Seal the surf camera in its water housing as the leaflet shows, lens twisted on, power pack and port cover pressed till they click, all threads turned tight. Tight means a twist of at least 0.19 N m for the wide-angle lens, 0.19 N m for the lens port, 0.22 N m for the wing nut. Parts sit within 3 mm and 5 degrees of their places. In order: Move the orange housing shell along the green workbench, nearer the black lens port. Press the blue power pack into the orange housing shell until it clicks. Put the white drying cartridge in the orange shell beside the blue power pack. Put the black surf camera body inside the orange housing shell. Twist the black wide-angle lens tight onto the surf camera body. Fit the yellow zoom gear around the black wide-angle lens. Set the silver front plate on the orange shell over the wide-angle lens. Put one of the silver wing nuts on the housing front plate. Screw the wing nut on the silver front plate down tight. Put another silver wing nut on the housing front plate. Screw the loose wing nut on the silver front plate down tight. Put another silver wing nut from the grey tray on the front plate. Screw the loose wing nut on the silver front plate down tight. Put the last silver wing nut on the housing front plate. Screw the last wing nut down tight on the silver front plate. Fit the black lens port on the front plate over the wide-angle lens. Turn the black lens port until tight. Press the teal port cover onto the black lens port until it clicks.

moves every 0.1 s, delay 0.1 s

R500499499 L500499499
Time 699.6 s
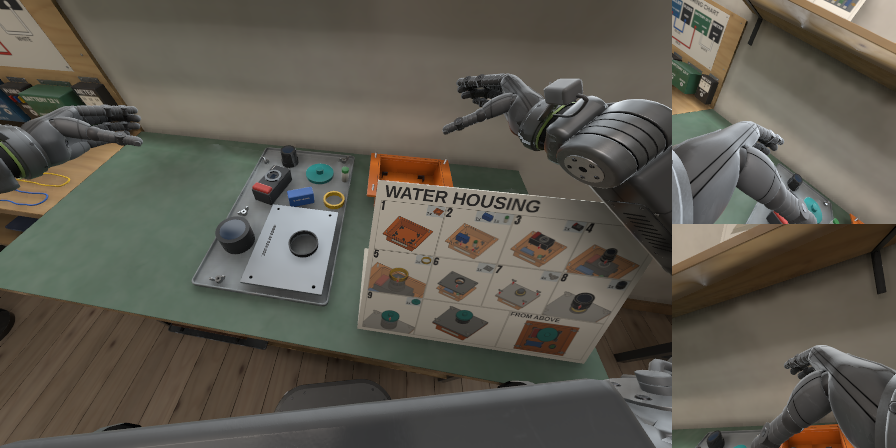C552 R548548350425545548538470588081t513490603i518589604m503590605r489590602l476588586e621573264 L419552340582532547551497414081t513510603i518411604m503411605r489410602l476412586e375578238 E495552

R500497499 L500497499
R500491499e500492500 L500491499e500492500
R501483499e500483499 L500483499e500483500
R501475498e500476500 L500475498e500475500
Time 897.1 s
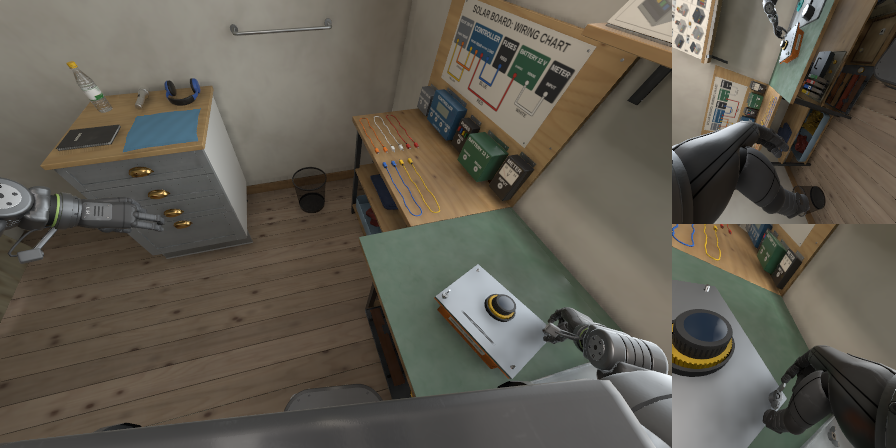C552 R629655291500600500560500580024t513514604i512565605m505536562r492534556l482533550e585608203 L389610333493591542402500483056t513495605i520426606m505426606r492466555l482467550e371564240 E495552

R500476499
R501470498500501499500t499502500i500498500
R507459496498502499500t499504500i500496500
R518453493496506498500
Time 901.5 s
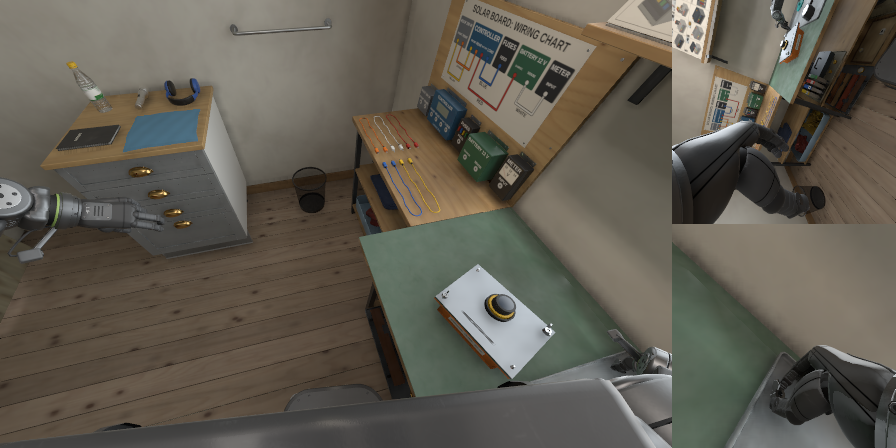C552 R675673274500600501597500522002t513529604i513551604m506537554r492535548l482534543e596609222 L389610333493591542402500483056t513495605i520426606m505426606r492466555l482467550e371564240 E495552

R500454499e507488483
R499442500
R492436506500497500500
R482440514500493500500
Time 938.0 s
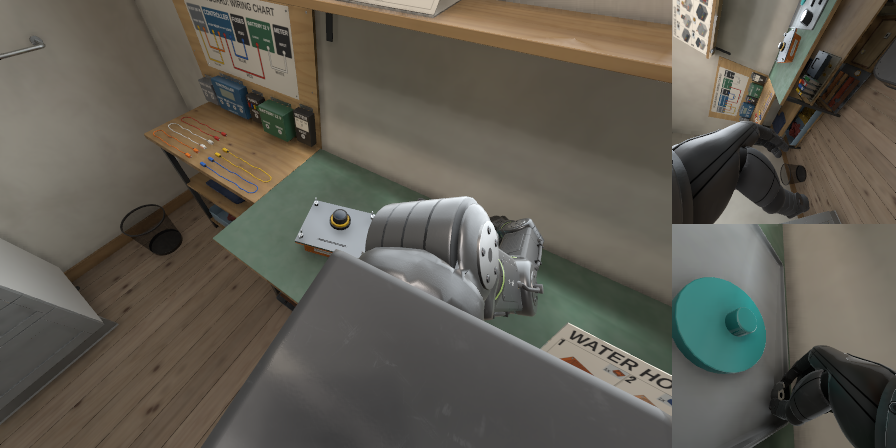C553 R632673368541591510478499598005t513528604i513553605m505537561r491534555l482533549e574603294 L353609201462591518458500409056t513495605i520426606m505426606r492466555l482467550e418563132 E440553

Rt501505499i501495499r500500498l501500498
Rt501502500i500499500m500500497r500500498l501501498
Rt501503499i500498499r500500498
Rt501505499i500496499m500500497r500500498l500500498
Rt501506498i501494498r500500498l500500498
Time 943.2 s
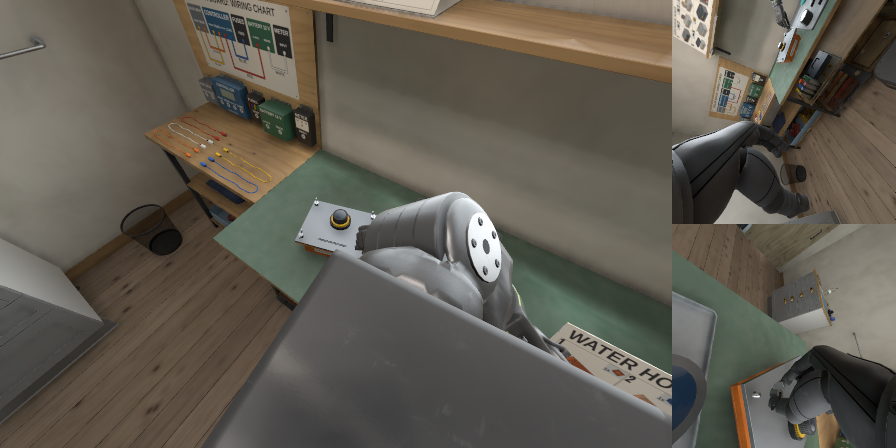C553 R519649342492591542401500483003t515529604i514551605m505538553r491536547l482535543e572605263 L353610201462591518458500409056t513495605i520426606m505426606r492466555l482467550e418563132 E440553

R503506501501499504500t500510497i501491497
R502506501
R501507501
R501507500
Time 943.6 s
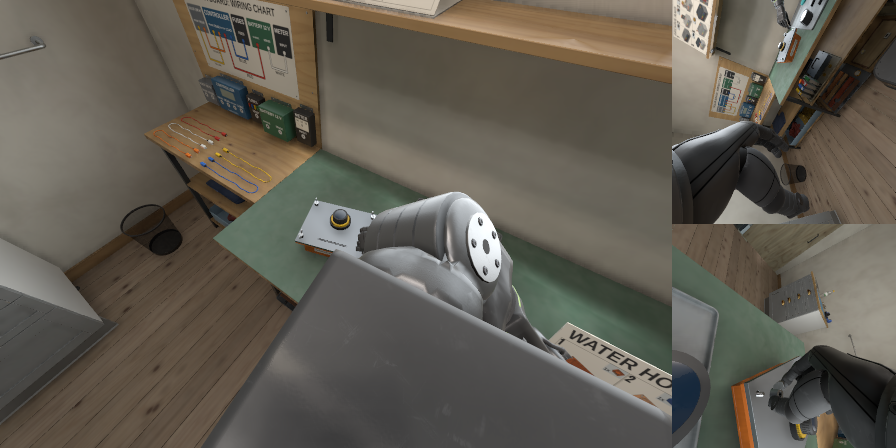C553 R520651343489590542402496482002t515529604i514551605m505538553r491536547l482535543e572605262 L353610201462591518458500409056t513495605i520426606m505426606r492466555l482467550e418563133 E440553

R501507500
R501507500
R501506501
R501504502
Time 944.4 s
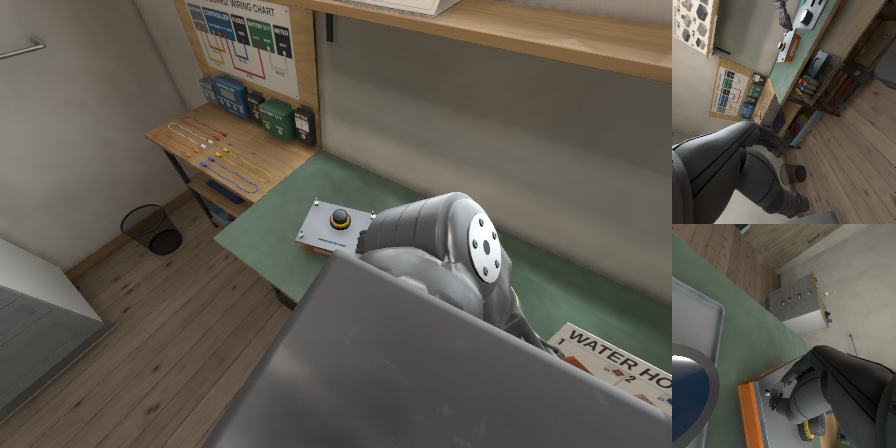C553 R520654343489590543402496482002t514530604i513551605m505538553r491536547l482535543e571606262 L353610201462591518458500409056t513495605i520426606m505426606r492466555l482467550e418563132 E440553

R501502498
R502501499
R503501500
R503501502
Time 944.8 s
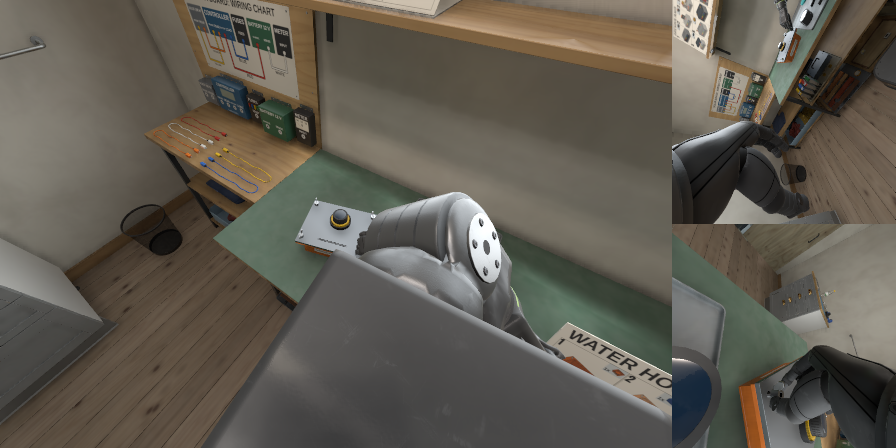C553 R520655342489590543402496482002t513530604i513551605m505538553r491536547l482535543e571606262 L353610201462591518458500409056t513495605i520426606m505426606r492466555l482467550e418563133 E440553

R502502502
R501504501
R500504500
hold
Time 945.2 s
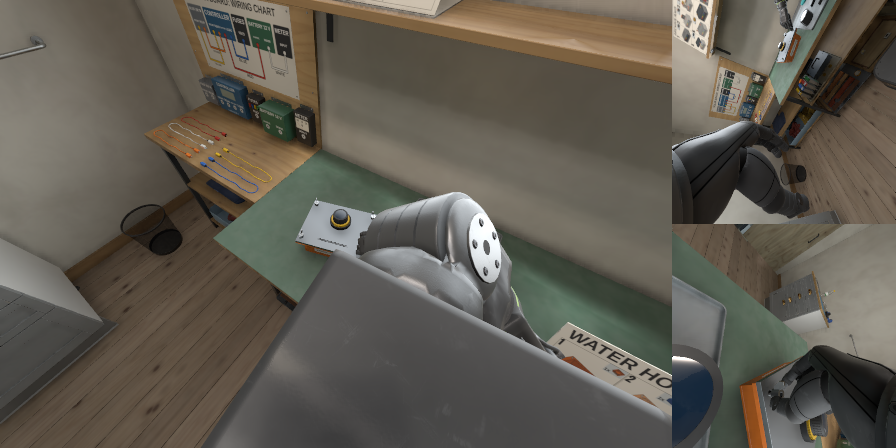C553 R520656343489590542402496482002t513530604i513552605m505538553r491536547l482535543e571606262 L353610201462591518458501409056t513495605i520426606m505426606r492466555l482467550e418563133 E440553

hold
R501500502494500499500t501506498i501491497
R501499503488500497500t500502499i500497499e512496523
R501494503484500496500t500499500i500501500e519490533
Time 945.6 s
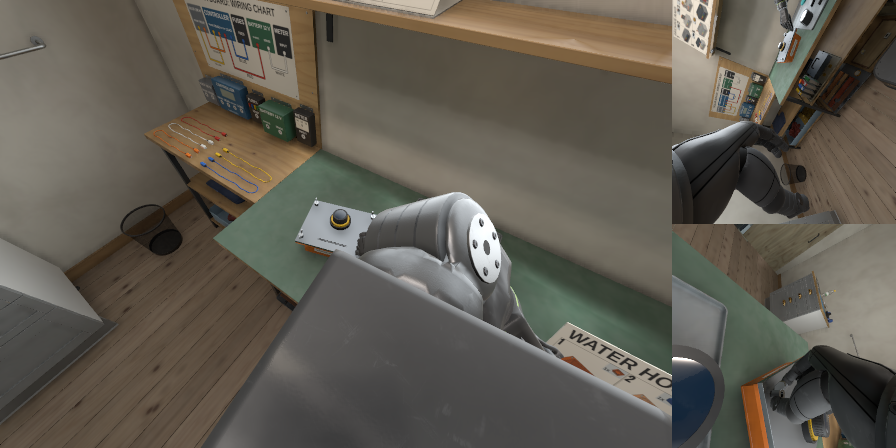C553 R520656343489591541402496482002t513530604i513552605m505538553r491536547l482535543e571606263 L353610201462591518458501409056t513495605i520426606m505426606r492466555l482467550e418563133 E440553

R500489503483500495500t500499500e519489535
R495486502482500495500t500498500i500502500e513491536
R488486501482500495500t500497500i500502500e511491540
R479489500482500496500t500491500i500507500m500499504r500499503l500499503e509490544
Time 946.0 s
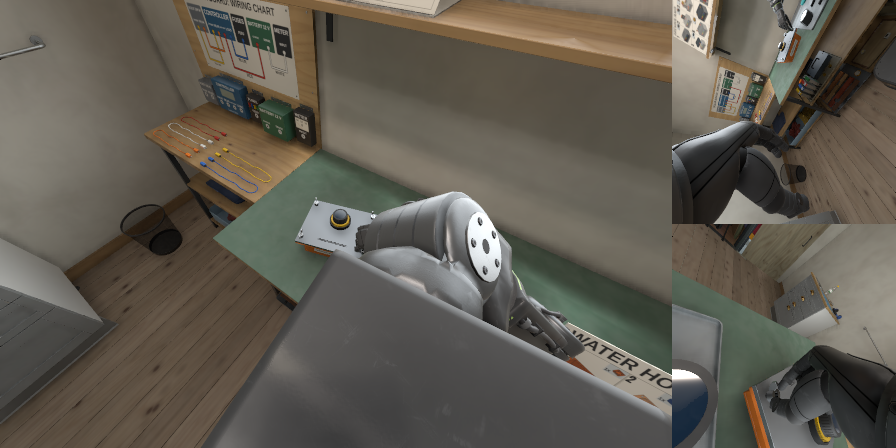C553 R519653342495598521402498483004t513529604i513553605m505538553r491536547l482535543e577603275 L353609201462591518458500409056t513495605i520426606m505426606r492466555l482467550e418563132 E440553

R475494499484500496500t500489501i500508500m500500505e506490546
R479501499489500498500m500500506r500499506l501498505e503492535
R486508499m500500505r500499504l500499502e501495521
R493511498498500500500m500499504r500500503l501498503
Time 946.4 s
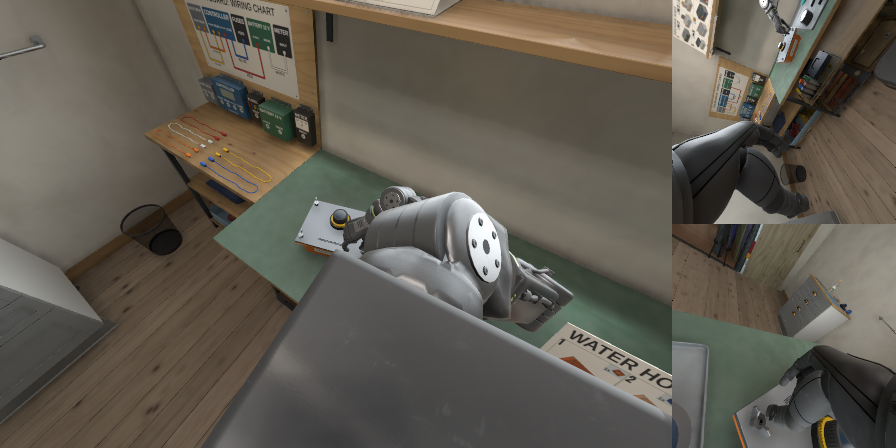C553 R512651342500600502401500483018t512519604i513561605m505537557r491535550l482534546e579599290 L353609201462591518458500409056t513495605i520426606m505426606r492466555l482467550e418563132 E440553

R497510499t500499500m500499503r500500502l500499502
R500506502500498500500t500499500
R501503505500497501500l500500501
R503501507500496501500r500500501l500500501
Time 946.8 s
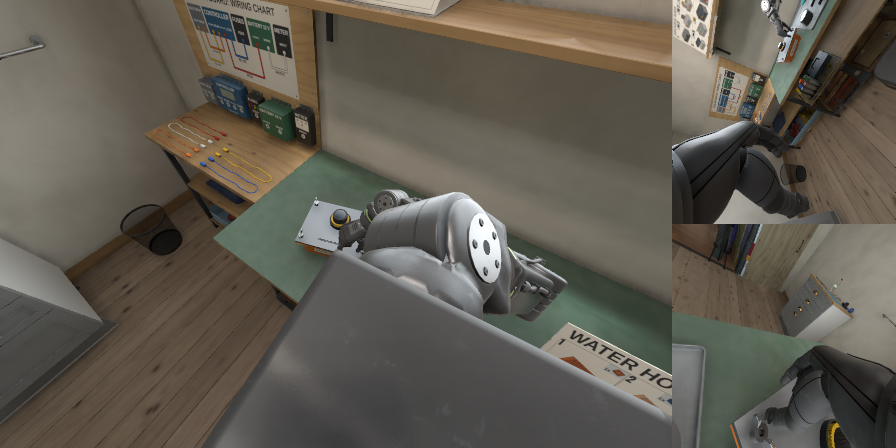C553 R509654342500600500402500482020t512517605i513562605m505536562r491534554l482532549e579599293 L353609201462591518458500409056t513495605i520426606m505426606r492466555l482467550e418563132 E440553

R505500507500496500500
R506500506500496500500
R508500504501496500500r500499501
R509500502501496500500
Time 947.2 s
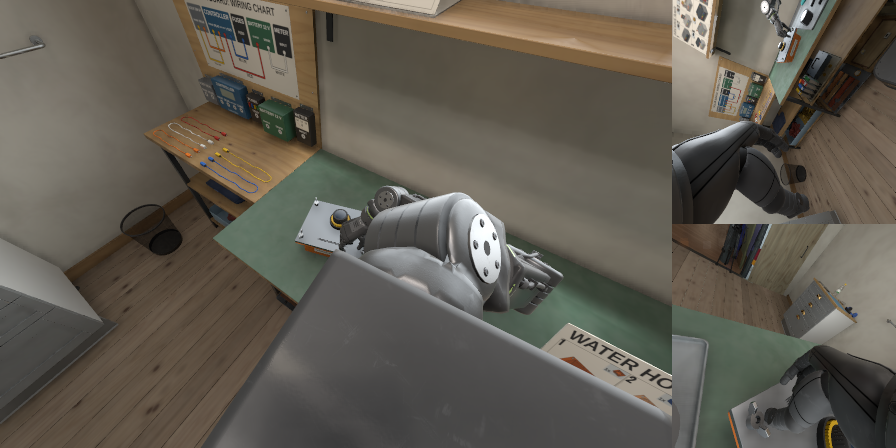C553 R511654344500600500403500477020t512516605i513562605m505536562r491534555l482532550e578599296 L353609201462591518458500409056t513495605i520426606m505426606r492466555l482467550e418563132 E440553

R510500500500495500500
R510500499500495500500
R511500497500496500500t501495500e507490503
R510500495500496500500t501493500e509487503
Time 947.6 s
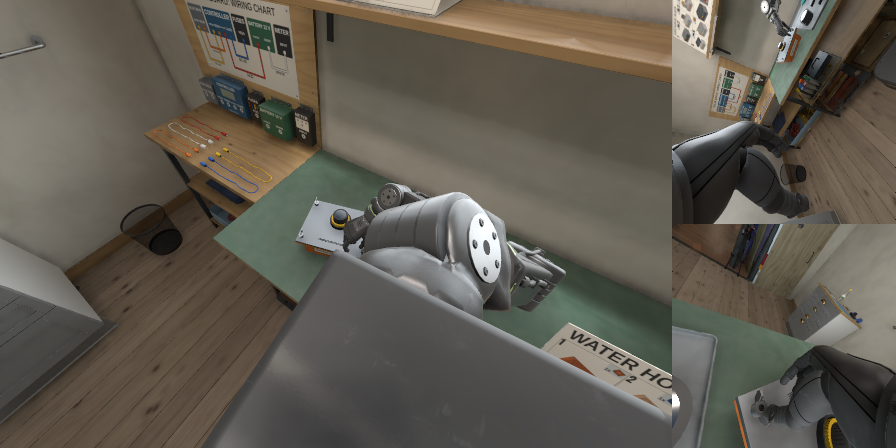C553 R514654344500600500404500472016t512521604i513562605m505536562r491533556l482532550e580597297 L353610201462591518458500409056t513495605i520426606m505426606r492466555l482467550e419563132 E440553

R510501493500496500500t502492501e509487503
R508501491500496500500t503492501
R506501489500496500500t505493501
R502500489499496500500
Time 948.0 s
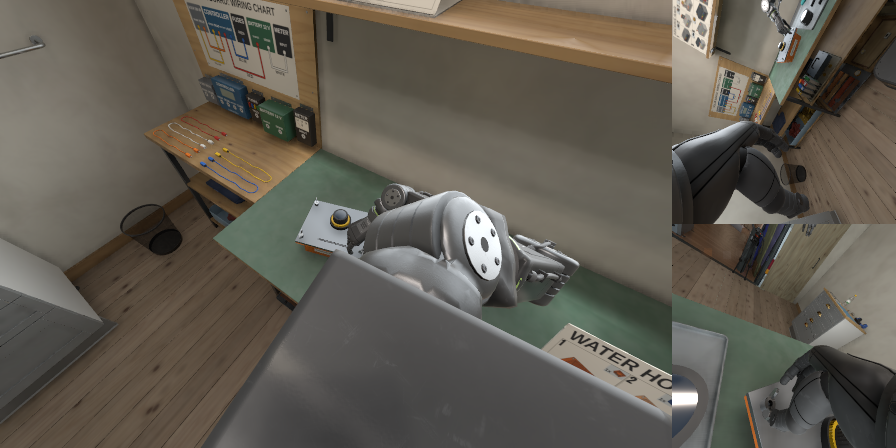C553 R516655342500600501406500467021t510516604i513562605m505536562r491533556l482532550e582593297 L353609201462591518458500409056t513495605i520426606m505426606r492466555l482467550e418563132 E440553

R500500489499496500500t506497501
R498500490500495500500
R497500490500495500500t507501500
R495500491500496500500t506504500
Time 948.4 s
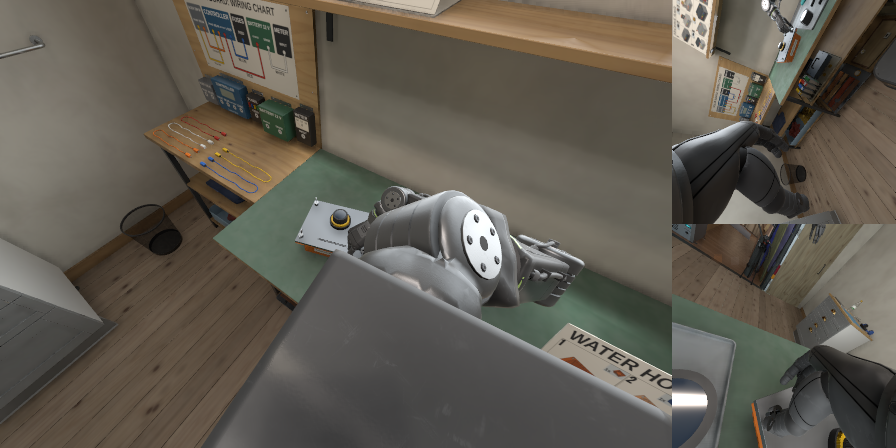C553 R516655339500600500407500462026t510510605i513562605m505536562r491533556l482532550e583593296 L353609201462591518458500409056t513495605i520426606m505426606r492466555l482467550e418563132 E440553

R494500493500496500500t506506500
R492499496500496500500t505508500
R492499498500496500500t503509500
R492499500500496500500t501510499
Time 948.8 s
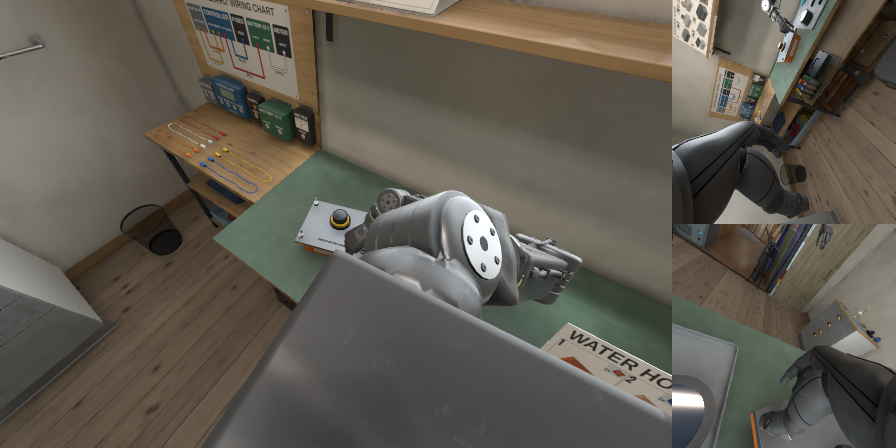C553 R514655337500600501410500456027t515510605i513562605m505536562r491533556l482532550e582593298 L353609201462591518458500409056t513495605i520426606m505426606r492466555l482467550e418563132 E440553

R492500502500496500500t499510499
R493500504500496500500t498510499e496498514
R495499506500496500500t497509499e497495516
R497499507500495501500t496507499e499492517
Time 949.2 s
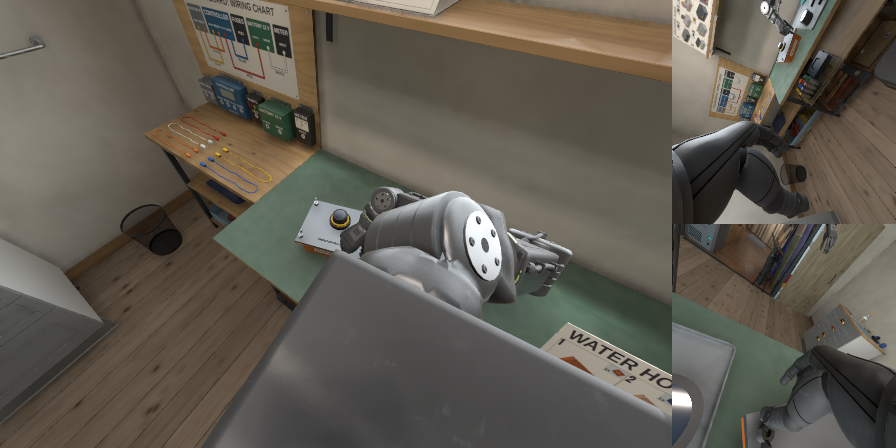C553 R511655338500600500412500452021t518516605i513562605m505536562r491533556l482532550e581593301 L353609201462591518458500409056t513495605i520426606m505426606r492466555l482467550e418563132 E440553

R498500508500495501500t494504499e499492517
R501500508500495500500t493502499
R503500508500496500500t493499500
R505500507500496500500t493497500
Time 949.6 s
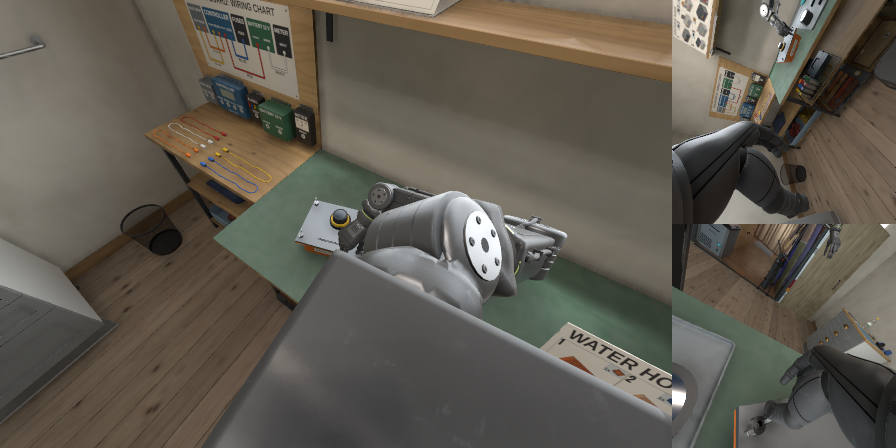C553 R511655340500600500415500447014t516522604i513562605m505536562r491533556l482532550e581590307 L353609201462591518458500409056t513495605i520426606m505426606r492466555l482467550e418563132 E440553

R507500507500496500500t494495500
R509500505500495500500t495493501
R510501503500495500500t496492501
R511501501500495500500t498490501e503493502
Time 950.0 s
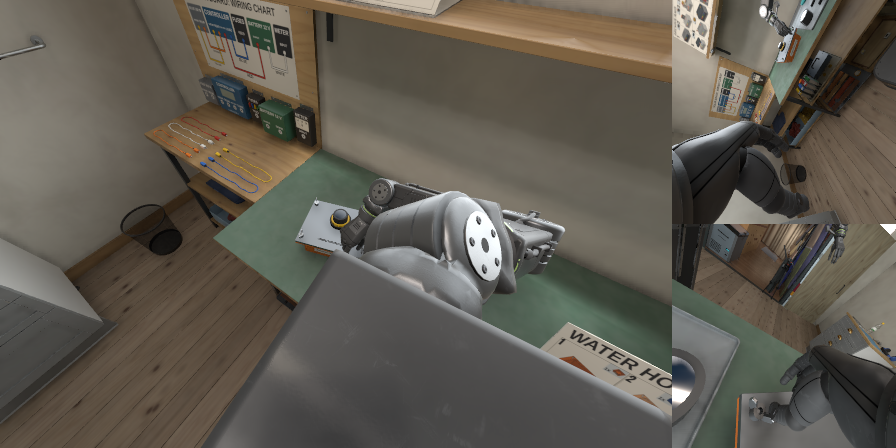C553 R513654342500600500418500442013t511523603i513562605m505536562r491533556l482532550e581589309 L353609201462591518458500409056t513495605i520426606m505426606r492466555l482467550e418563133 E440553

R511501499500496500500t499490501e504491503
R511501496500496500500t501490501e506487504
R510501494500496500500t503491501e506488503
R508500492500496500500t505493501
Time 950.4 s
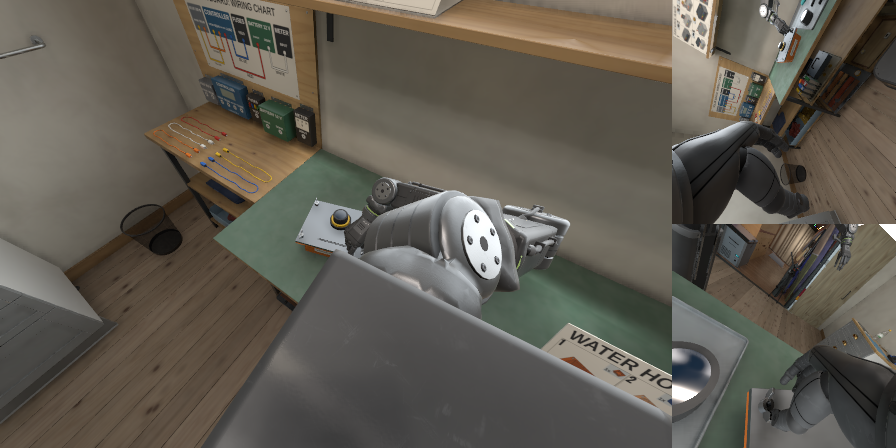C553 R516655341500600500422500438020t507517604i513562605m505536562r491533556l482532550e582586310 L353610201462591518458500409056t513495605i520426606m505426606r492466555l482467550e418563132 E440553

R507500491500496500500t506495501
R505500490500496500500t507497501
R502500489500495500500t507499500
R500500490499495500500t508502500
